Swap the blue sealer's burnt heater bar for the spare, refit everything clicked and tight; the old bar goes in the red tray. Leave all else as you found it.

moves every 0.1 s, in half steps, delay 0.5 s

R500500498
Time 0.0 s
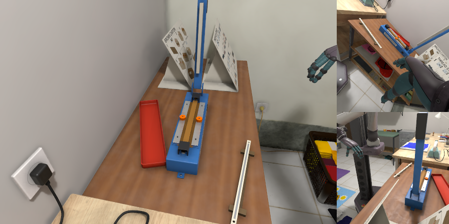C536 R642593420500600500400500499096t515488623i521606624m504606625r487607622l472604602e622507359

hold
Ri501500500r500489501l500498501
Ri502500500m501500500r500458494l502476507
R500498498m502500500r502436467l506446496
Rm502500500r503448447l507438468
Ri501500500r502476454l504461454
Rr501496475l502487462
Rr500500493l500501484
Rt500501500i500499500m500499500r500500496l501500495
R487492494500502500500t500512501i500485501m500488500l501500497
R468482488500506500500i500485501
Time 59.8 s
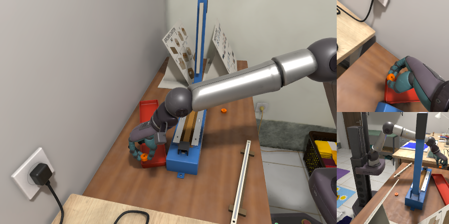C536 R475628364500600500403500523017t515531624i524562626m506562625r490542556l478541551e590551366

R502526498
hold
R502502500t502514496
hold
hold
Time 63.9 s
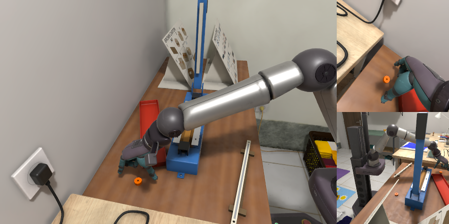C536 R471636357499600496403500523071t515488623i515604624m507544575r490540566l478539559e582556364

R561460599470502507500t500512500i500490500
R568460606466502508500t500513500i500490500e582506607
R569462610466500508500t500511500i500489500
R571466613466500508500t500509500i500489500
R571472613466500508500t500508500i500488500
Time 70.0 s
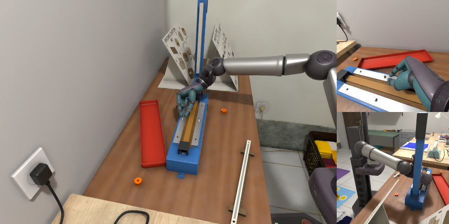C536 R511629423484573434403502525000t517536624i517556626m506544565r491540558l480538557e627578417

R502474498
R502484498
hold
hold
hold
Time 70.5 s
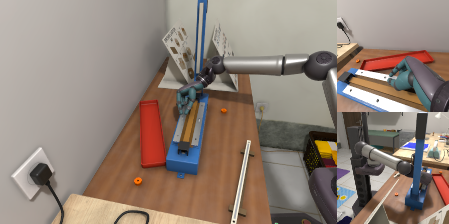C536 R511625423484571431403502524000t516537624i517556626m506544565r491540558l480538556e627579417

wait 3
R495480493
R483464483
R455460457
R431470434500502500500
R410484416498502500500
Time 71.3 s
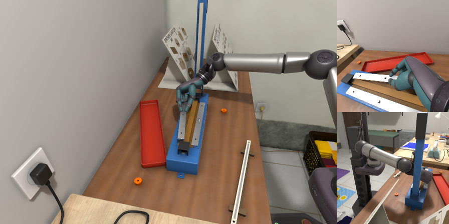C536 R511622423484571431403502524000t514537624i517556626m506544565r491540558l480538557e626578416

R399496410
R395506409
R392516411
R394524413
R393534417
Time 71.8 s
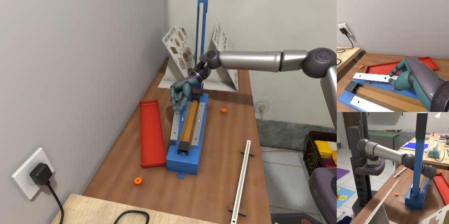C536 R503617416484571431403502525000t514537624i517556626m506544565r491540558l480538557e622575414

R394544423500502502500e405544474
R395556430
R405566444
R416574458
R435574476
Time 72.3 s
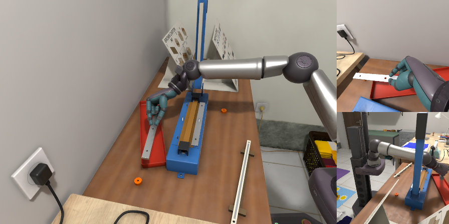C536 R481620398484570431403502525000t514537624i517556626m506544565r491540558l480538557e604576409

R452568487
R472556495
R488544498
R498526500
hold
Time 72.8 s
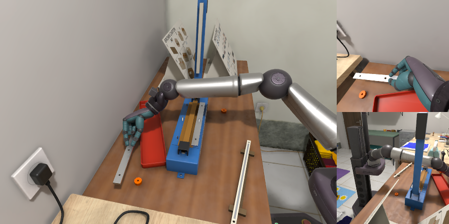C536 R460633386483570430403502525000t514537624i517556626m506544565r491540558l480538557e585587403

R502502498
hold
hold
Rt501507498i500493498l500500501
Rt499500500i500499500l500500501
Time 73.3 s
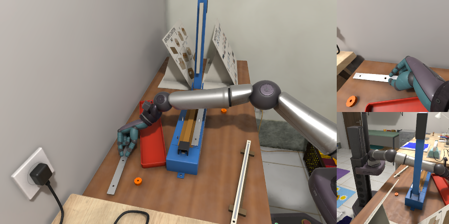C536 R455643385483570431403502526000t514537624i518556626m506544565r491540558l480538557e578596401

R502500498t500497500i500502500l501500500
Rt499495500i500504499l501500500
Rt500495500
Rt499496500i500504500
Rt499497500
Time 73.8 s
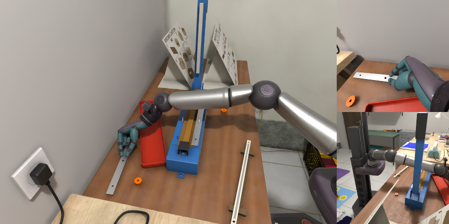C536 R455644385483570431403502526000t514538624i517557627m506544565r491540558l479538557e578596401

Rt499497500
hold
hold
Rt500500501
Rt500501500
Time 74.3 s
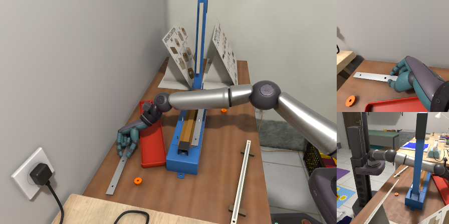C536 R455644385483570431403502526004t514533624i517561626m506544565r491540558l480538557e578596401

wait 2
R507476497
R516452499
R542426504t500502501i499501500m500500503r500500502l500500501
R571414513502500500500t501502500i499500499m500499505
R597416526502500498500i499499499m500500503r499501505l500500501
R615424538t501501500m500500502r500500504l500500501
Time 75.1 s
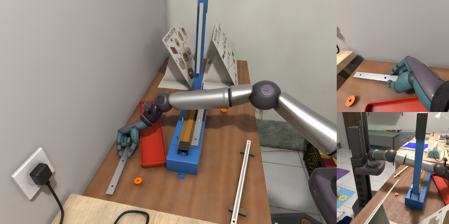C536 R455644385483570431403502526006t514532624i517561626m506544565r491540558l480538557e578596401

R623440547502498498500i499499500m500500502r500499503e614438533
R626450554504498499500m500500502r500500502l500500501e616450532
R627462560m500500502r500500502l500501501e615460527
R629470562m500500502
R628478564502498498500m500500502r500500502
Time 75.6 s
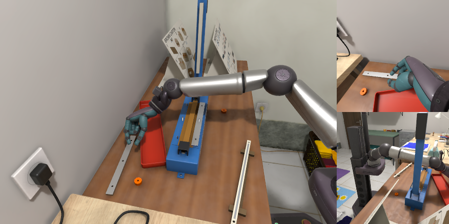C536 R467629388483571431403502526003t515534624i516561625m506543569r490540561l479538558e588584404

R628482566502498498500m500500502
R628488568504498499500m500500502
R626494568
R614502564
R602508555
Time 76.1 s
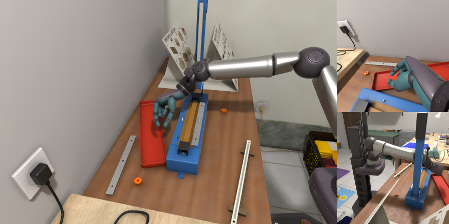C536 R493620400483572433403502526003t515534624i516560626m506543572r490540565l479539559e612573410

R578520543
R554528528e541516512
R530524516e523514510
R513514505502500498500e509510506
R504504501e502502500
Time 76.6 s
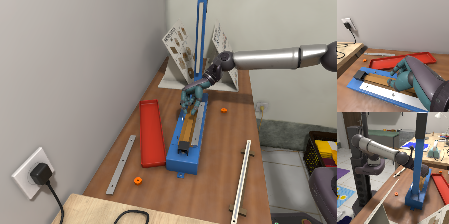C536 R518619414484574434403501525003t515534624i516560626m506543574r490540566l479539559e634569411

hold
hold
hold
R500508498
R500518498
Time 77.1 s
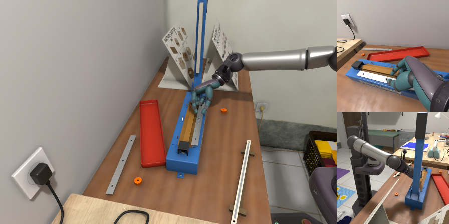C536 R527623419484574435403502525003t515534624i516560626m506543574r490540566l479539559e642571413

R500526498
R500526498
R500520498
R500514498
hold
R503502496
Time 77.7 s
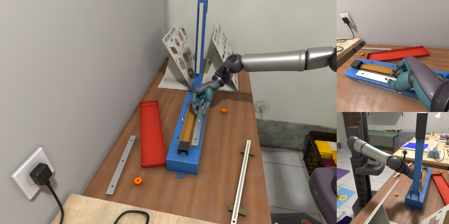C536 R527625420485574435403502525003t515534624i516560626m506543574r490540566l479539559e642571413

Rt499499500
hold
hold
Rt499504500i501495500
hold
Ri501494500
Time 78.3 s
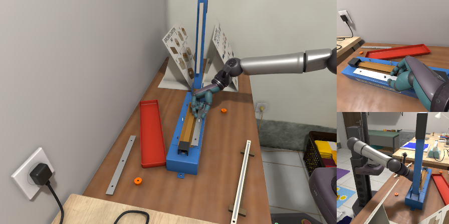C536 R527628420484574435403502525002t516534624i516560626m506543574r490540566l479539559e642573414

Rt499504500i500493499
Rt499502499i500496499
R500502498500498500500t500507498i501492497m500500498r500501499l500500499
Rt500512496i502487495m500500497r500500497l500500497
Rt500514495i502486494m500500497l501500497
R503502496500500500500m500500497r500500497
Rt501514495m500500497r500500497l501501498
